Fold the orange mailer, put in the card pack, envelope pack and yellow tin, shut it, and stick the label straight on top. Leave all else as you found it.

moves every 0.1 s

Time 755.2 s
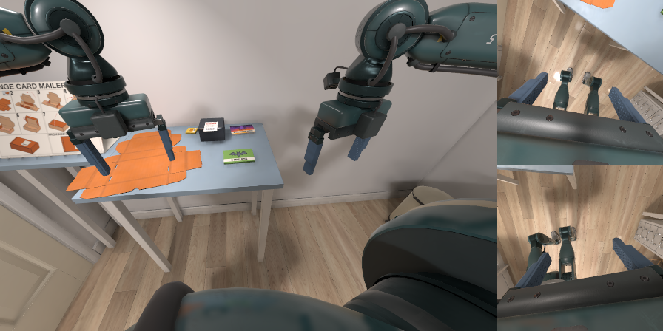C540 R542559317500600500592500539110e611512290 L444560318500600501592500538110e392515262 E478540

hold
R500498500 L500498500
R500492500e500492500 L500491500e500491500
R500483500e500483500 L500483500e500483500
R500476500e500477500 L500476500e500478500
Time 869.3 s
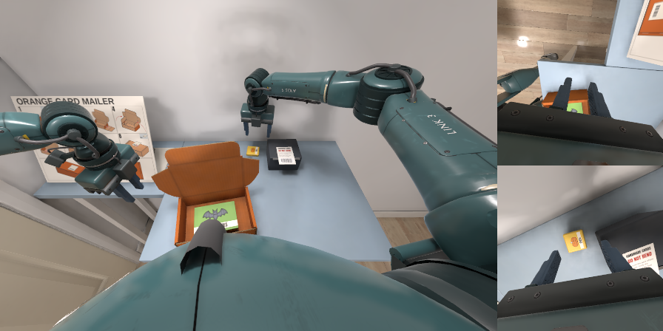C549 R505608383502599517599500484073e559541324 L423601310500600500515500599030e372529257 E489549

hold
R498500500
hold
hold
hold
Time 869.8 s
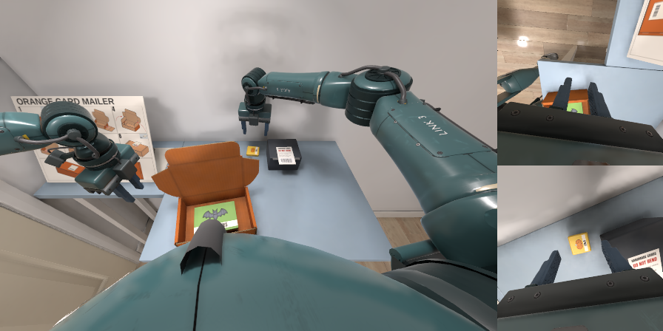C549 R504608384502598517599500485073e557541324 L423601310500600500515500599030e372530257 E489549

R498517499500499500500
R496534497
R495543496
R496540498
R498536499
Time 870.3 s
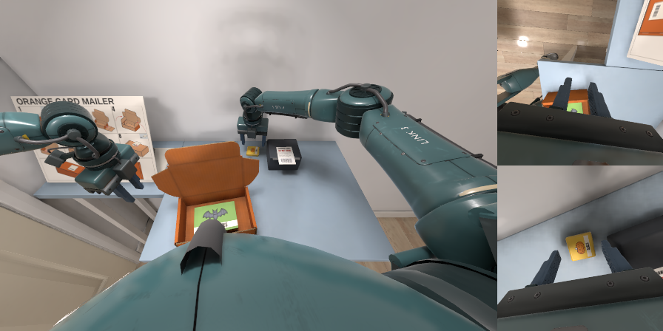C549 R502622383502599517599500486073e554549324 L423601310500600500515500599030e372530257 E489549

R500529500500499500487
R500516500
R500506500
hold
hold
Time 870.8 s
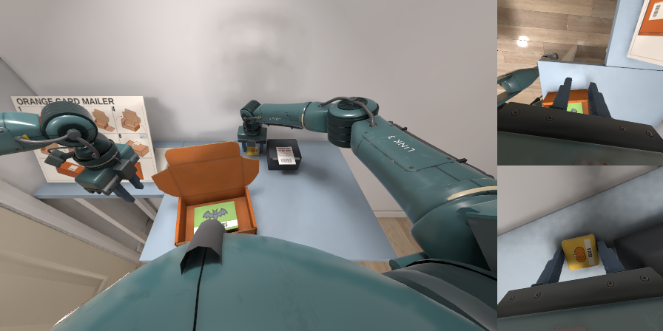C549 R502632383502599517599500486060e552554324 L423601310500600500515500599030e372530257 E489549

hold
R500500500500500500496
hold
R500500500500500500496
hold
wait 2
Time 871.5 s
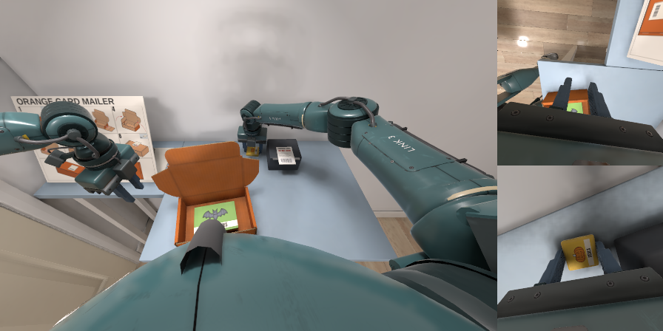C549 R502632383502599517599500486054e552554323 L423601310500600500515500599030e372530257 E489549

R500490500500501500496
R500473500
R500457500
R500449500
R500446500e507468501 Le500500500
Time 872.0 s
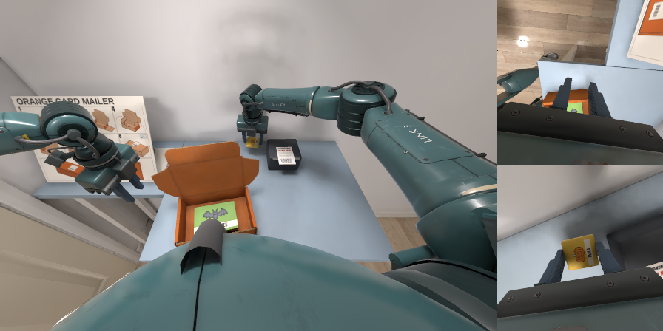C549 R502616383502598517599500486054e555546324 L423601310500600500515500599030e372530257 E489549

R500445500
R500450500
R500457500
R500472500
R499487500
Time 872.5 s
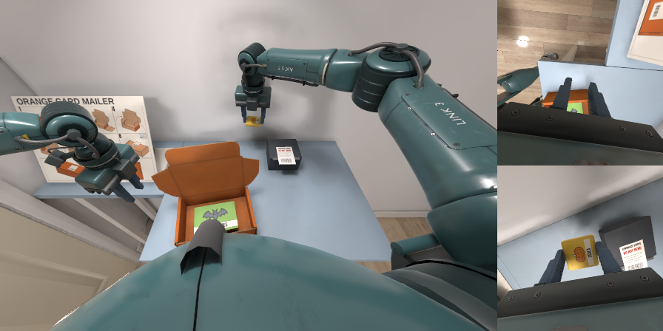C549 R502593383502598517599500486054e557533324 L423601310500600500515500599030e372530257 E489549

hold
hold
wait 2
B499500500
B491502500
B477506500
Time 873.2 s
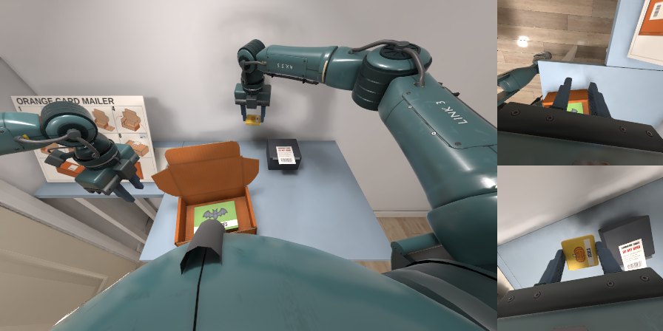C549 R502592383502599517599500486054e557533323 L423601310500600499515501599030e372529256 E489549

B462511499
R500497497 B451514499
B446515499
B446515499
B453513499
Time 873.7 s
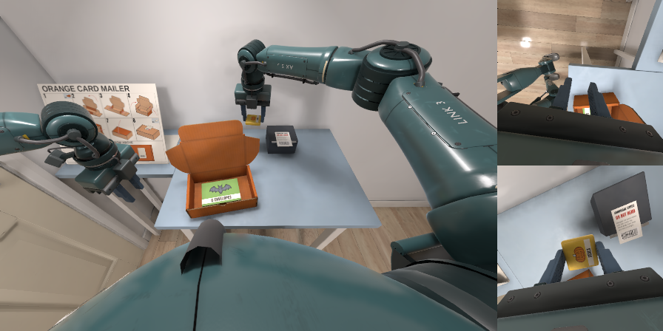C548 R502592383502598517599500486054e557533324 L423601310500600500515500599030e372530257 E489549

B464510499
B480505500
hold
hold
hold
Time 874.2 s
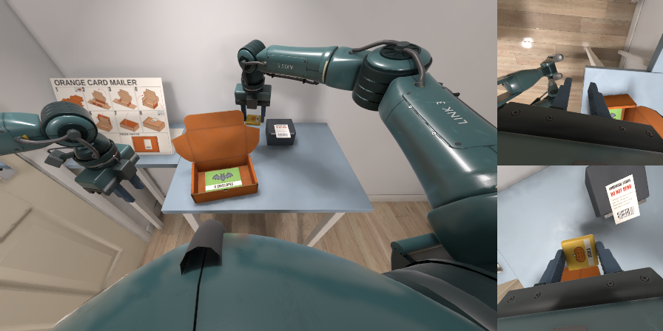C548 R502592383502598517599500486054e557533324 L423601310500600500515500599030e372530257 E489549

hold
hold
hold
hold
R516508502500505500500
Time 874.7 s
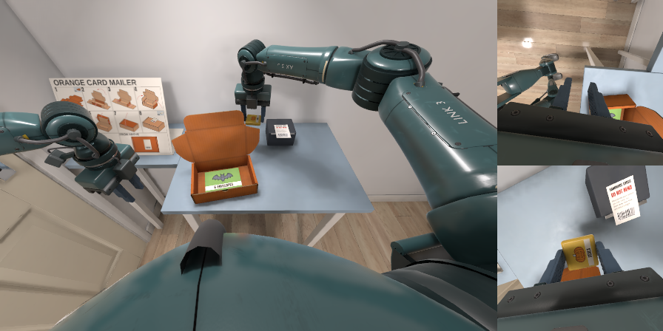C549 R502592383502599517599500486054e557533324 L423601310500600500515500599030e372529257 E489549

R532516503500510500500
R543523504500512500500
R547525504500514500500
R547525499500516500500
R544523489500517500500
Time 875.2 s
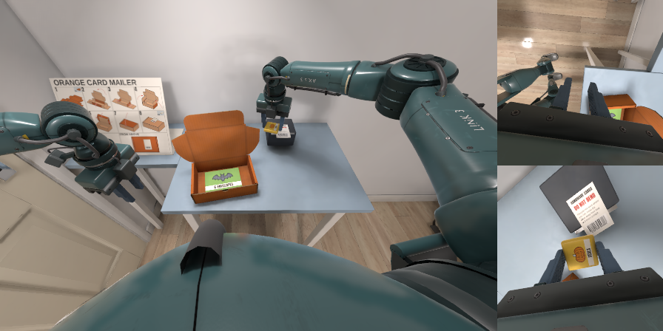C549 R523603385506599516593500464054e571537322 L423601310500600500515500599030e372530257 E489549

R532516472500517500500
R518508457500516501500
R509503448500516500500
R505502446500516500500
R497502446499516500500e517494491
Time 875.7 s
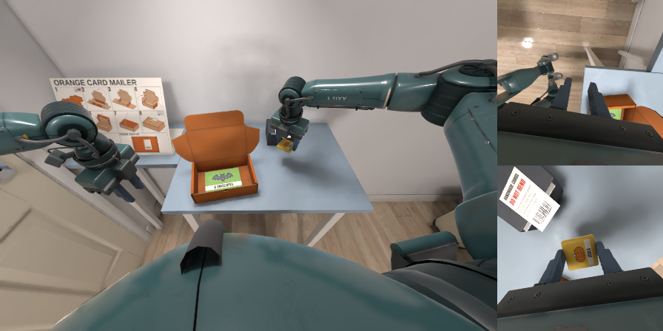C549 R533608363511598514578501438054e589537316 L423601310500600500515500599030e372530257 E489549

R488502450499516500500e505494497
R471502462500517500500
R456503473500517500500
R447503482500516500500
R445503486500515501500
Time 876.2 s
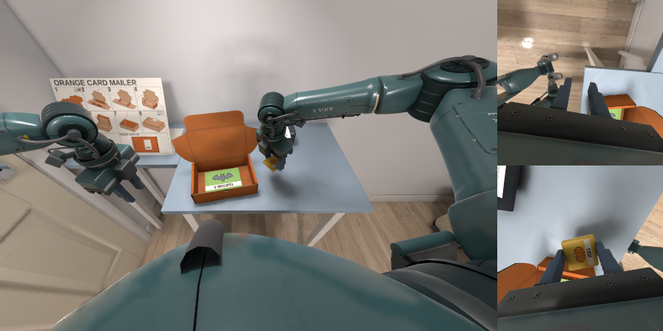C549 R520609345514598510559500419054e579536320 L423601310500600500515500599030e372530257 E489549

R446503489500515501500
R446503491500515501500e446504510
R445504495501515500500
R446505498501514500500
R451506500501513501500
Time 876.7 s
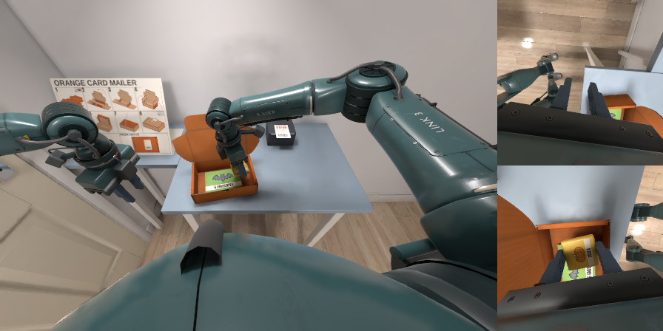C549 R488612340517598505532499405054e551540324 L423601310500600500515500599030e372530257 E489549

R458508502501511501500
R472517503501507501500
R485525503501504500500
R495529502
R499526502
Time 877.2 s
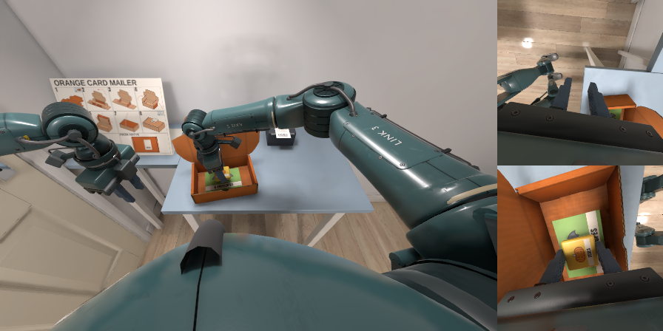C549 R475621341518598503519500402054e536547322 L423601310500600500515500599030e372530257 E489549

R500516501
hold
hold
hold
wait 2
R501500501
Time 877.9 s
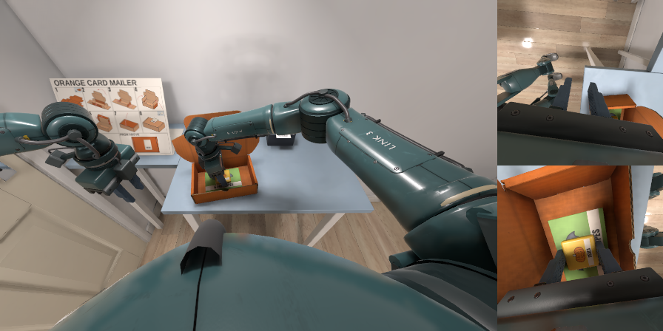C549 R475625341517598504520500402054e535550322 L423601310500600500515500599030e372530257 E489549

hold
hold
hold
R500500501500500500510
R500498501
R500490500
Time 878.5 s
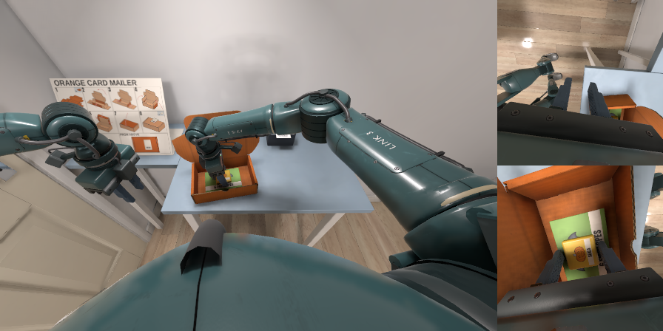C549 R475625342517598504519500402062e535549322 L423601310500600500515500599030e372530257 E489549

R500481499
R500476499
R502475499 L501498502
R517472497498500502500 L507491515499497499500
R532468496497501504500 L514484530498493499500
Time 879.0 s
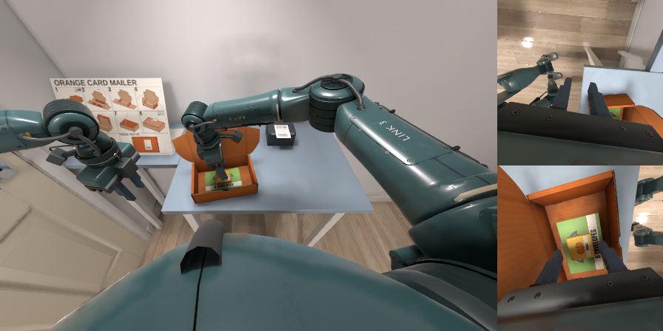C549 R476615341517598504520500402064e541542324 L424601311500600500514500599030e373529259 E489549

R541465497496501505500 L518480537498491499500
R541464500496501505466 L518479537498492499500
R538464508496501505500 L517479537498492498500
R534465518496500505500 L517479537498492498500
R531467528496500504500 L517480538498491499500
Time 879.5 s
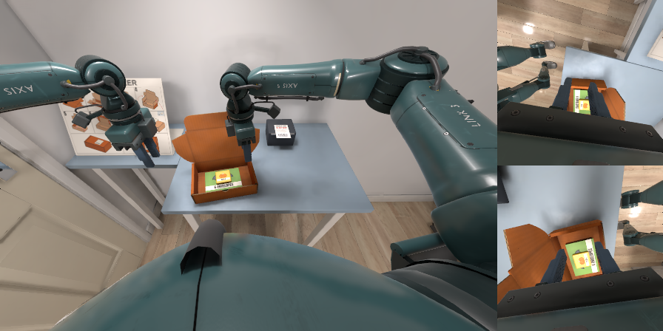C549 R498594344507600497519496402047e566534323 L434589332503600495498505600030e385525275 E489549

R527468534497501504500 L517481538498491499500
R518473538497501504500 L514487539498492499500
R509478541497501505500 L510493540498492498500
R497490538497500504500 L507498535499493498500
R490498530498500503500 L504501527500495499500
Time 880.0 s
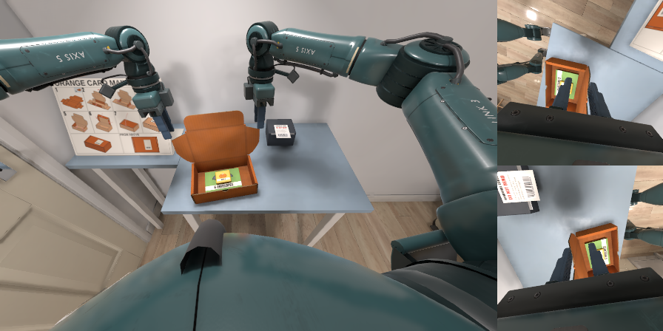C549 R506582362498600492518492402030e566531323 L440583350507599492484509598030e402525289 E489549

R491502516 L501501515500497500500
R496501506
hold
hold
hold
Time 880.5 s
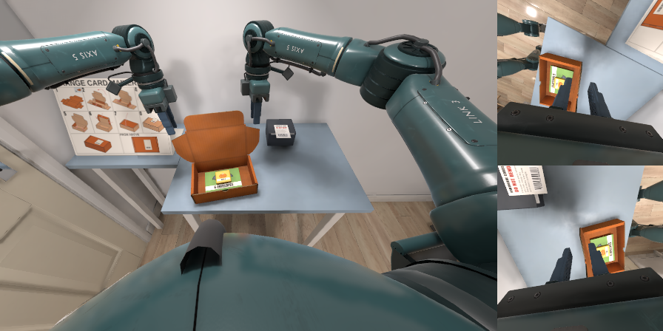C549 R503582368497599490519491402030e561532324 L441583356507599492480509598030e406526291 E489549

hold
L500500501
hold
hold
hold
R500510498500500500495 L500511500500500500495
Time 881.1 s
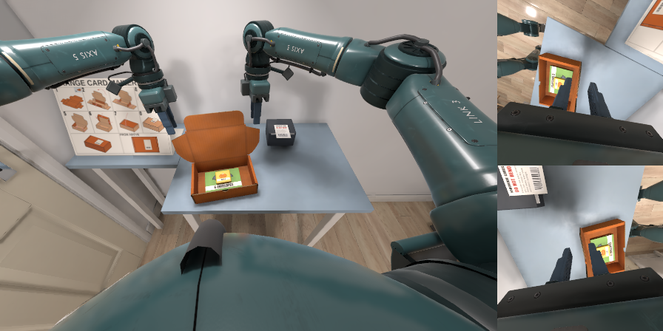C549 R503582368497599491519491402030e561532324 L441583356507599492480509598030e406526292 E489549

R499520496 L500521499
R499525495500500500495 L500525499e498508500
R499521496 L501521499500500500495
R499513497500500500495 L501512499
R500505499 L501504499500500500495
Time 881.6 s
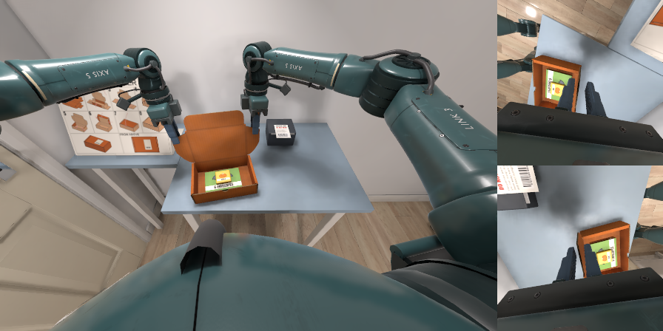C549 R502592366497599491519491402016e563536324 L441593355507599492481509598016e405530292 E489549

R500500500500500500495 L500500500
L500500500501499500495
R500500497502505500497 L500499498502494501500
R500500494504511501500e512494498 L501499495504489502497
R501500491505515501497 L502499492505486502500
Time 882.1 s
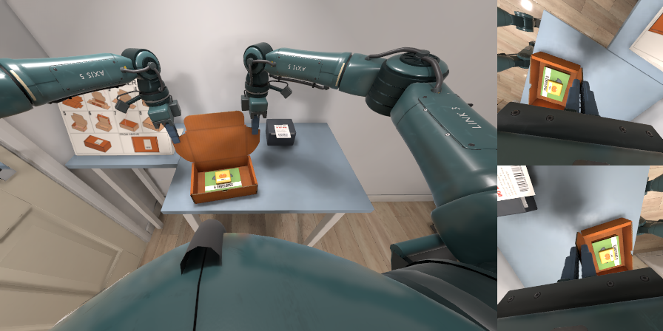C549 R503592364495600495508495400004e565535323 L442593354506600497470505595004e403529290 E489549

R501499491505516501500 L503500491505484502497
R501500492505517501500 L502500492504482501500
R500500492504518501500 L502500492503482501500
R500500493503518501500 L503500493503482501500
R499500493503518501500 L503501494502482501500
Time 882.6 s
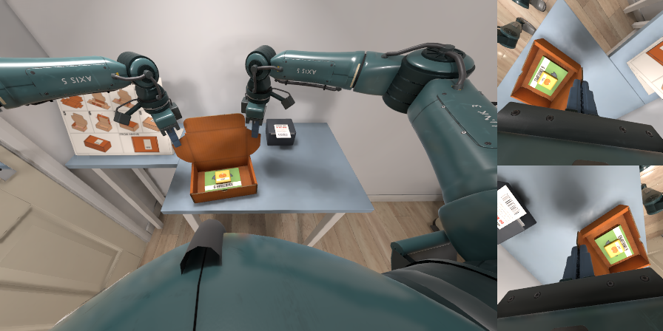C549 R503592360494600503477502403002e571533322 L443592350504600506442498581002e398525286 E489549

R499500494503519501500 L503501494502481500504
R499500494503519502500 L503501494502481500500e499491497
R498501494503518502500 L504501495502481500500e501490498
R498501494503518502500 L504501495502481500500e500494498
R498501494503519502500 L504501495502482500500
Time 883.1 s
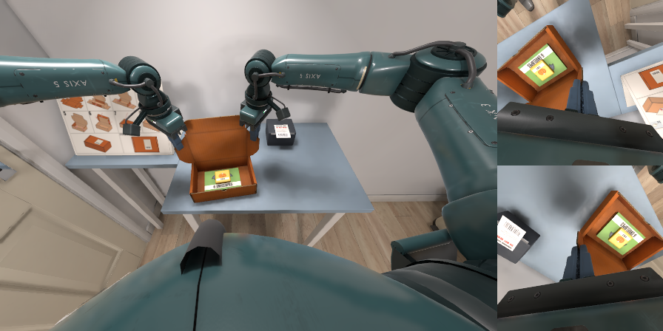C549 R502592357494599509446505416002e574532321 L445593347502599512418495557002e396522284 E489549

R498501494503518502500 L504501495502482500500
R497501494503518503500 L504501495503481499500
R497501493504518503500 L504502495503481499500
R497502493504518503500 L505502495504482499500
R497502494504518504500 L505502495504482499500
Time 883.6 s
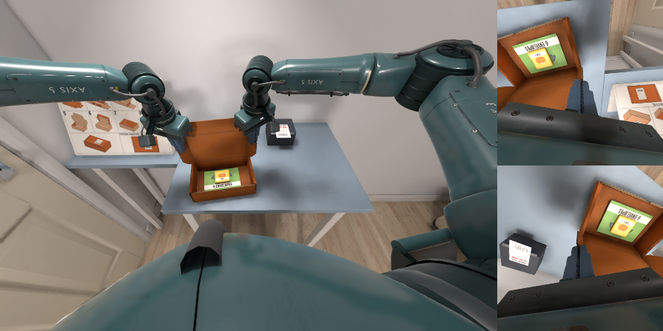C549 R501593353494598517422506438002e575532321 L448594344499598519404494527002e396519283 E489549

R497502494505518504500e502496499 L505502495504482498500
R497502494505517504497e502496499 L505502495505482498500
R497503493505517505500e502498499 L505503495506482498500
R497503493506517506500 L505503495506483498500
R498504492507516506504 L505504494507484498500
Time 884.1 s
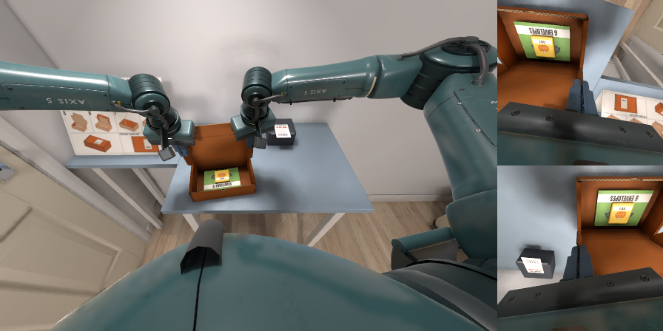C549 R499594350493596528406503466002e576531320 L450595342496595529400497496002e396517282 E489549

R498505491508516506500 L505504493509484498500
R498507490510514506500 L505507492511485498500
R499509489512512507500 L504508491513487499500e503496501
R501512487514508506500 L503512488515491500500e505498503
R503515485515503505500 L503514487516496502500e504504505
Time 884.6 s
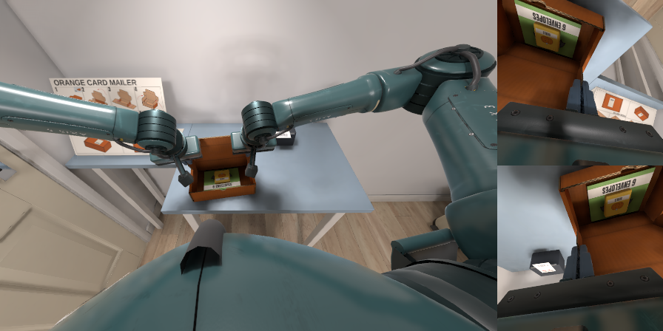C549 R499598344491586551401498485002e577533321 L453599336490586550403503477002e397515283 E489549

R504518486515499502500 L501516487515500505500
R504518487514496500500 L500517488514503507500
R504517489512495498500 L500515491511504507500
R503513492509495498500 L500512494508504505500
R502509495e497503501 L500507497504502503500
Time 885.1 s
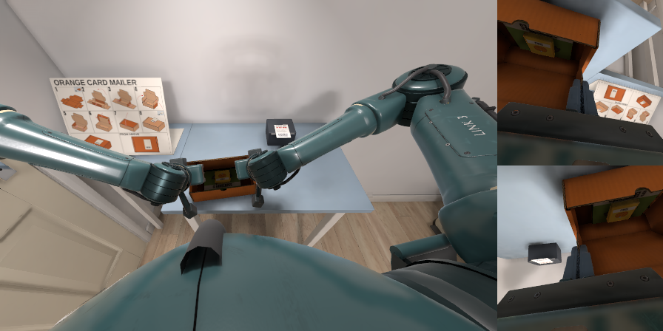C549 R500604339487571569402502479002e575539322 L454606331487572568402499483002e400522287 E489549

hold
hold
hold
L500501501498502500511
L500501502498504500500e494502496
L501501502499503500500
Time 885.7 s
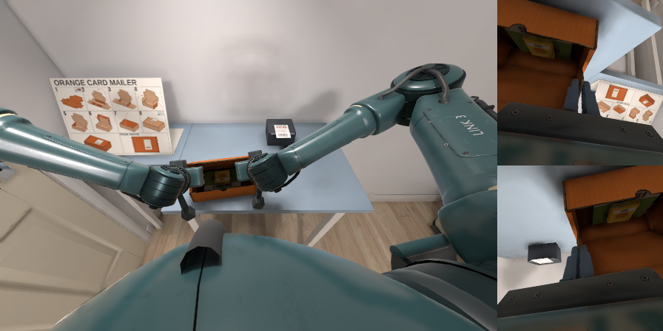C549 R500605339486570570402502479002e575539322 L453607331489571569401498486012e399523287 E489549

L501499501
L501495497e497501498
L501492492e494501496
L501489489e494498495
L500488489
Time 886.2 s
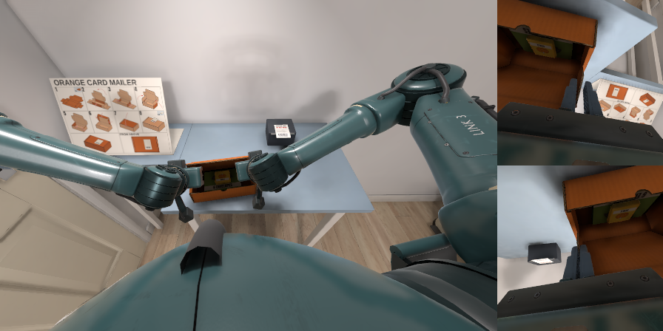C549 R500605339486571570402502479002e575539322 L454604329490571569401498487013e397523285 E489549

L493490490
L484494492499500500500
L478491496493499499500
L478486501487498497500e473490470
L484487509484499496500
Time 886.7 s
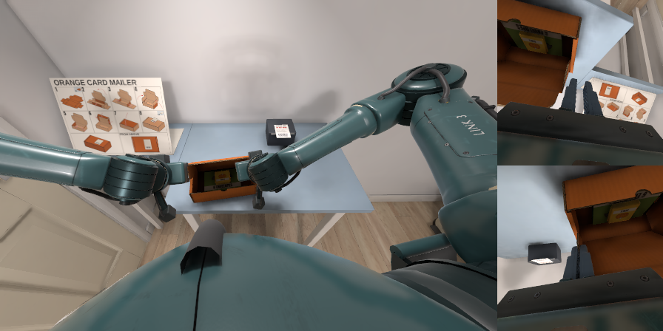C549 R500605339486571570402502479002e575539322 L446598326490578562401498486013e387519275 E489549

L491493518483499496500
L497496526483499496500
L501499531482500496500
L507503532481501497500
L513506532481501497540
